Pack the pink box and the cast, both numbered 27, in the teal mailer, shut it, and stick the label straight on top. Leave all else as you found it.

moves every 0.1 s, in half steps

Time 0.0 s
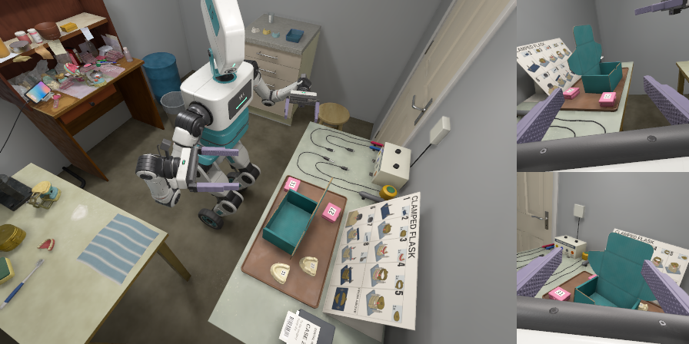C553 R490638363600507505505496400128e413705380 L557669463483507402401501517128e527714567

hold
R500496500 L500496500
R500484500e500484500 L500484500e500484500
R500468500e501468502 L500468500e498466501
R500456500e500456500 L500456500e500456500
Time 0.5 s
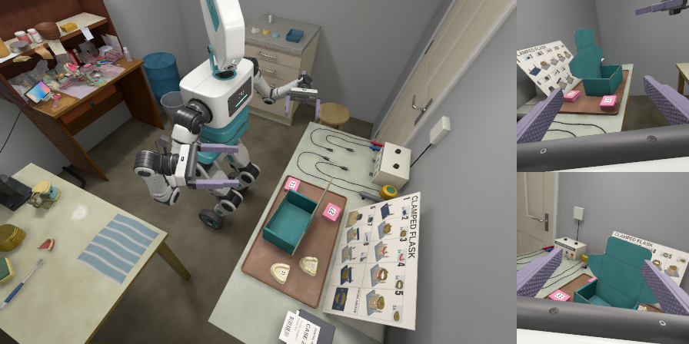C553 R490633363600507505505496400128e413702379 L557664463483507402401501517128e527711567

R500448500e498450492 L500448500e507454500
R500450500e498450492 L500450500e507456500
R500456500e499458498 L500458500e500460500
R500460500e501460502 L500460500e500460500
R500462500e501462502 L500462500e497460499
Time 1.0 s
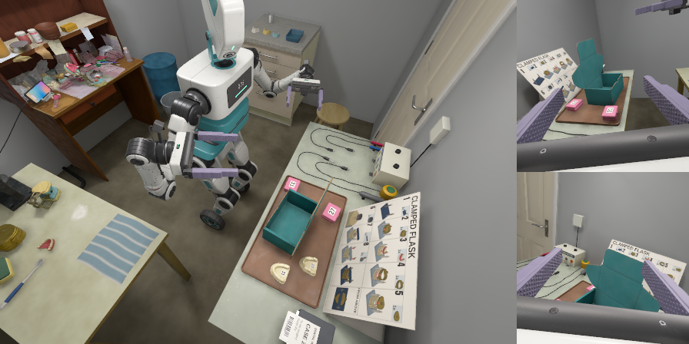C553 R490620363600507505505496400128e413689378 L557652463483507402401501517128e528699567

R500462500e501462502 L500460500e498460501
R500460500e501462502 L500460500e498460501
R500464500e500464504 L500464500e496462500
R500476500e502474511 L500476500e488468500
hold
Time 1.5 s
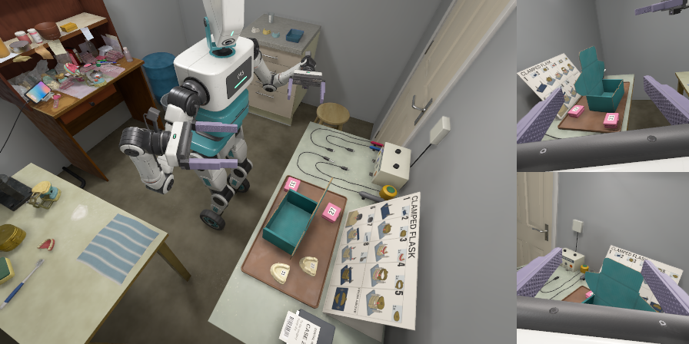C553 R490612363600507505505496400128e413679379 L557643463483507402401501517128e527688567

hold
R500500500
hold
hold
hold
L503498498499498498500
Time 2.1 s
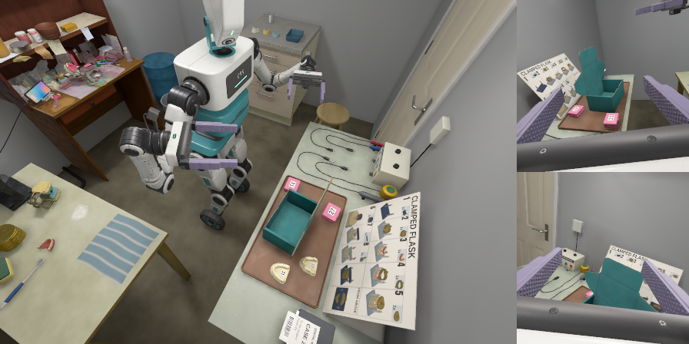C553 R490612363600507505505496400128e413679380 L557643463483507402401501517128e527688567

L510496494499496494500
L519494486497494490500
L532492480493490485500e509498492
L543488474492484479500e511498491
L551482472493480474500e516496488
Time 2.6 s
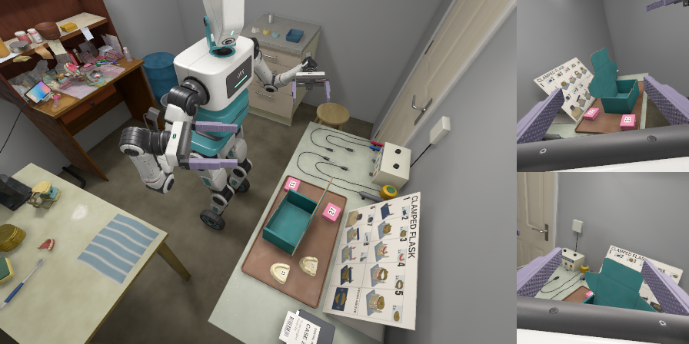C553 R490612363600507505505496400128e413679380 L564641458492504400401513509128e529688565

L557476467490478468500e520496483
L565470465488476461500e523496479
L570464465488472453500e525494476
L572454464489470448500e527492474
L567442464489468439500e530490472
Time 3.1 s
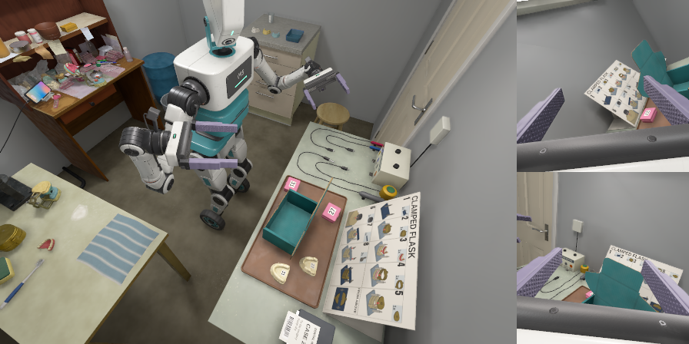C553 R490612363600507505505496400128e413679380 L581632449515493401415550484128e536686559

L561430465489464432500e531488470
L550418467488462426500e532486469
L533406470487462417500e534482468
L513396471487462410500e535480465
L489388474485460406500e535476462
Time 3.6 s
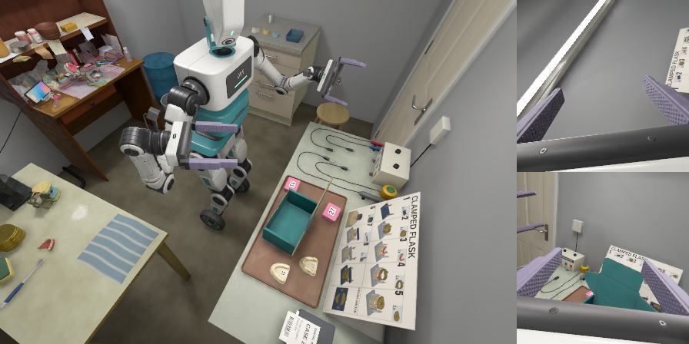C553 R490612363600507505505496400128e413679380 L593609440531463412481588456128e545681550

L465388477483460403500
L446396484484462400500
L441410491482462401500
L445428498481462406500
L449444505480462409500
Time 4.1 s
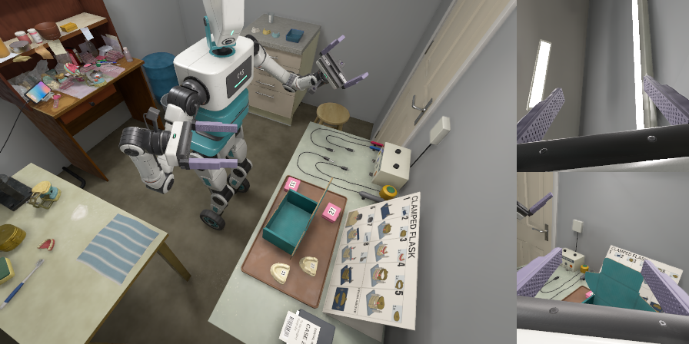C553 R490612363600507505505496400128e413679380 L580583436508429430571553454128e556672543

L448458511477464409500e536448494
L432470508478464401500e539438495
L400486500476464388500e539430488
L367510485475470377500e537426480
L355538473478476375500
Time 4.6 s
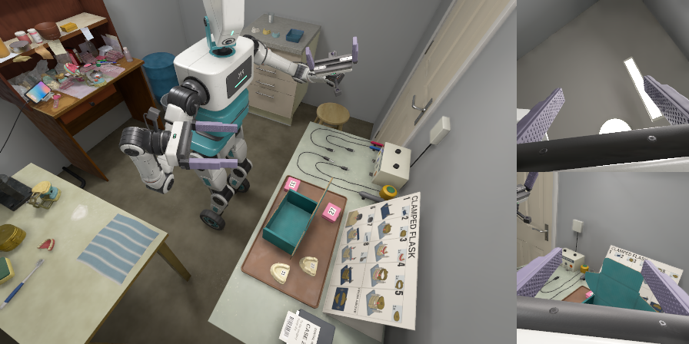C553 R490612363600507505505496400128e413679380 L556577435454433442588456482128e566655539

L368566468479482377500
L394590471481490380500
L425610473484496386500
L459620478488500388500
L493620488491504393500
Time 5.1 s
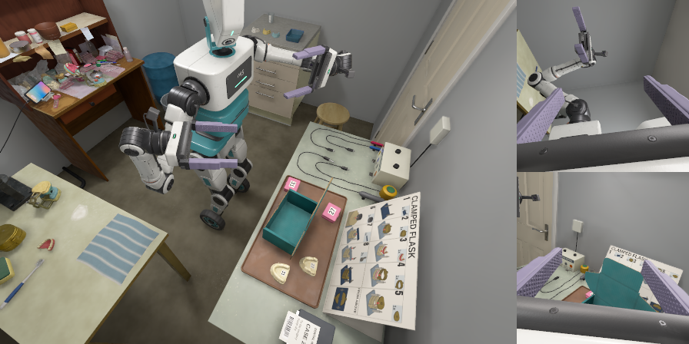C553 R490612363600507505505496400128e413679379 L531603428418500443498400502128e571635532

L522614498497508399500
L548604506503510405500
L568590512507512411500
L582572520510512419500
L591552527514510426500
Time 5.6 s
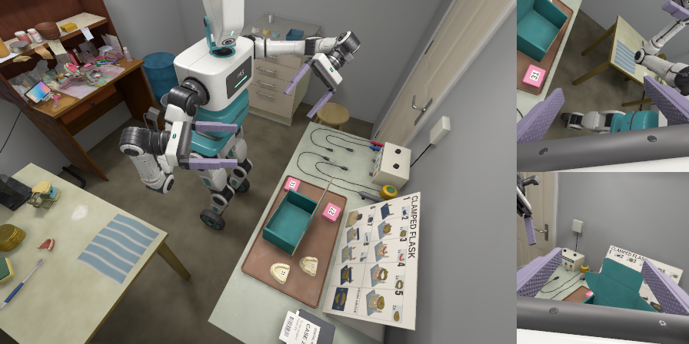C553 R490612363600507505505496400128e413679379 L545629430442566452423437506128e571617529

L592534533516508434500
L587520536517508443500
L583510536517506450500
L575500534516504457500
L562494533516504465500
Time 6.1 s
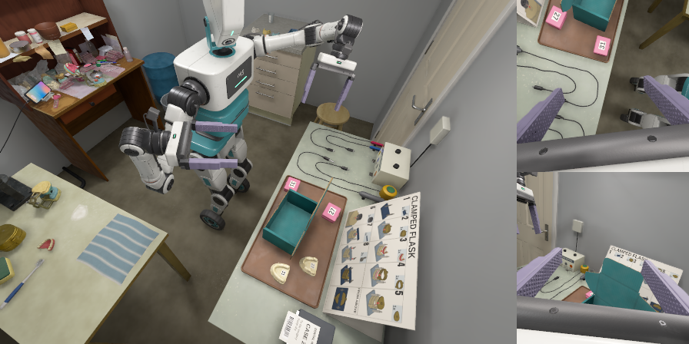C553 R490612363600507505505496400128e413679379 L568634440482593467402483506128e568604528

L550490528514502473500
L539492521511500479500
L525492515506500487500
L514496508503500493500
hold
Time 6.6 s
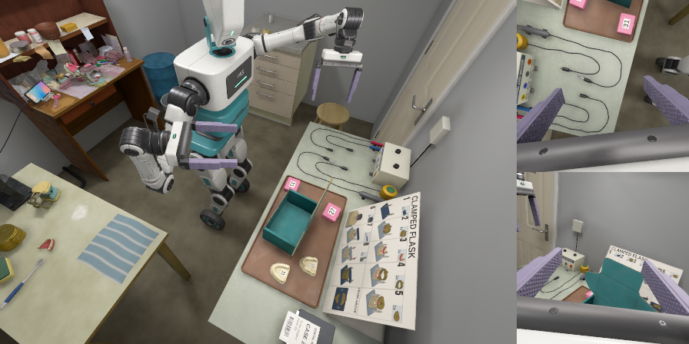C553 R490612363600507505505496400128e413679379 L577632445498597476400499507128e567599528

L500500500
hold
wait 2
R503500501
R507498503500498500500
R511498507500496500500
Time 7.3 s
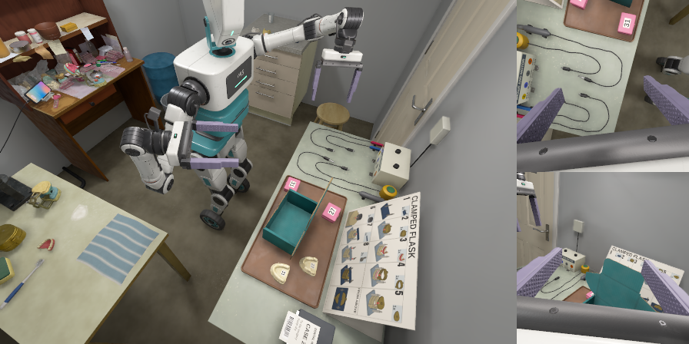C553 R491611364600507506506496400128e413679379 L577632445498597476400500507128e567599528

R515498510501494502500e514496492
R520496514501492502500e521496488
R525496518501490502500e521494485
R530496522501488502500e520492483
R534494526502488503500e523490479
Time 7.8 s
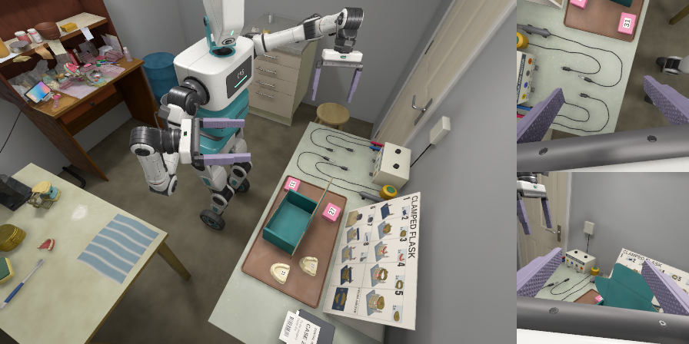C553 R498611369598509515515498401128e418677376 L577632445498597476400500507128e567599528

R538494531500486504500e526486477
R540494534499486505500e528484476
R540496539499484505500e529482475
R542496542500484507500e531478474
R543496544499484510500e533474473
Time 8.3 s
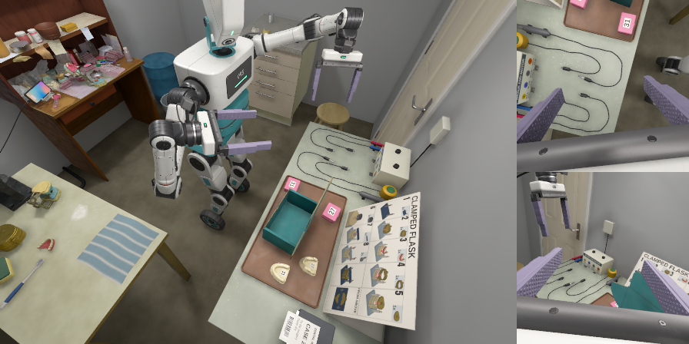C553 R509609379595515529530499404128e425672369 L577632445498597476400500507128e567599528

R542500547497484511500e533470473
R542504550496484512500e531470474
R540506551496486512500e529466475
R539508549495486515500e529462475
R536514548493488516500e529458475
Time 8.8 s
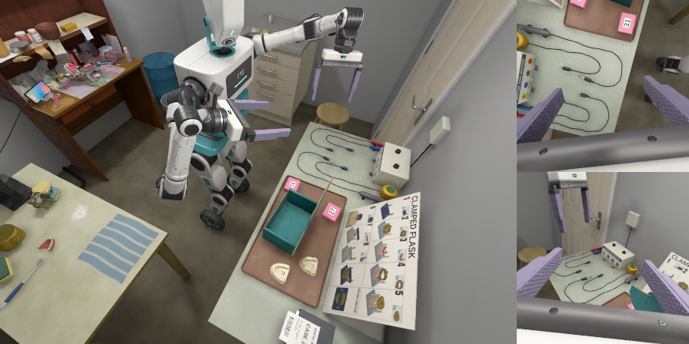C553 R521611392587529541543500410128e434662361 L577632445498597476400500507128e567599528

R534518545492490517500e526456477
R531522540491492520500e522454478
R528526535489496521500e518450480
R525532529489498521500e515452482
R521536523490500522500e508452483
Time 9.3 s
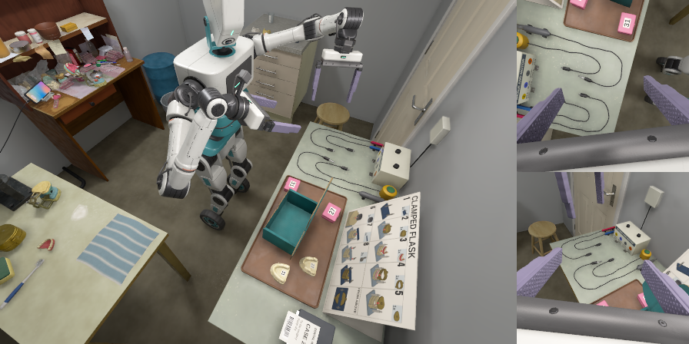C553 R529618402577549541547500412128e440649355 L577632445498597476400500507128e567599528

R517540513490502522500e503450486
R516540507490506522500e499454487
R513542499490508522500e498452489
R510544489489510521500e493452492
R505544481491512520500e487458494
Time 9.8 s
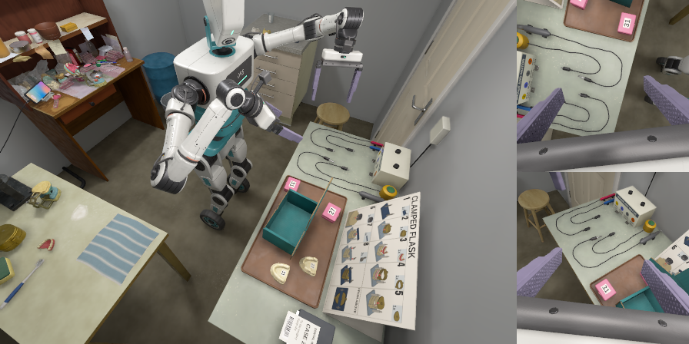C553 R533630402567568530541501409128e440636352 L577632445498597476400500507128e567599528

R500544477491514520500e485460495
R498542471493516519500e487458498
R495540465493516519500e482464497
R493538462494518518500e481468500 Le500502500
R491536461495518515500e481470500 Le500502500
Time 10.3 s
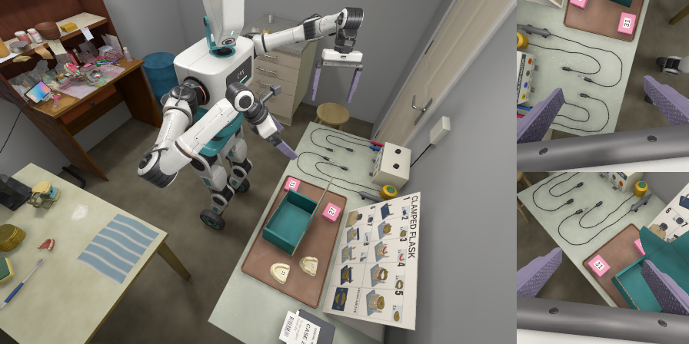C553 R532641393558580516526501403128e436625351 L577632445498597476400500507128e567599528

R488534461495518515500e482476501 L500500500
R485532460497518514500e480478502
R484530458497518511500e479482504
R483528461497518511500e480486502
R483526464497516511500e483484503
